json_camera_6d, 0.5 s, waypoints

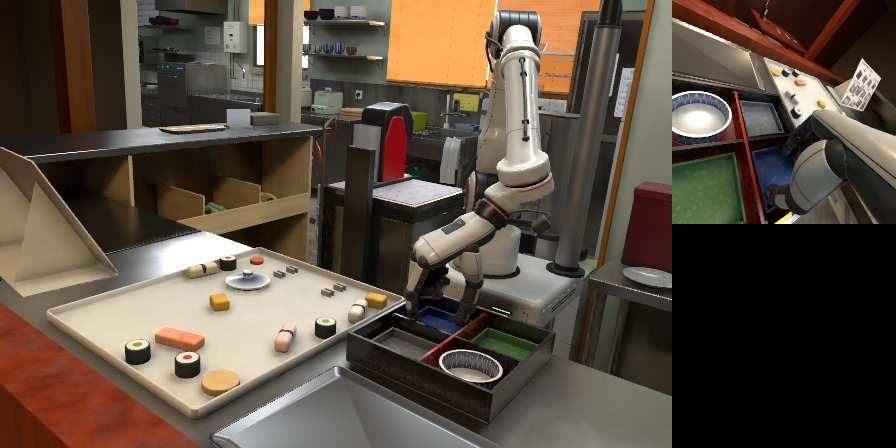R 185 167 1017, -5 96 28, -99 -2 -12, 37, tips 21 26 177, 21 107 178, 9 62 105, -14 57 94, -31 56 84. Base. Camera 1407, 5 -96 -28
{"arm": {"position": [0.185, 0.167, 1.017], "rotation": [0.107, 0.288, -0.952, -0.993, -0.022, -0.118], "gripper": 0.037, "thumb": [0.021, 0.026, 0.177], "index": [0.021, 0.107, 0.178], "middle": [0.009, 0.062, 0.105], "ring": [-0.014, 0.057, 0.094], "little": [-0.031, 0.056, 0.084]}, "base": [0.000, 0.000, 0.000]}

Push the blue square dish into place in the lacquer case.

{"arm": {"position": [0.185, 0.170, 1.014], "rotation": [0.107, 0.288, -0.952, -0.993, -0.022, -0.118], "gripper": 0.037, "thumb": [0.021, 0.026, 0.177], "index": [0.021, 0.107, 0.178], "middle": [0.009, 0.062, 0.106], "ring": [-0.014, 0.057, 0.094], "little": [-0.030, 0.056, 0.084]}, "base": [0.000, 0.000, 0.000]}
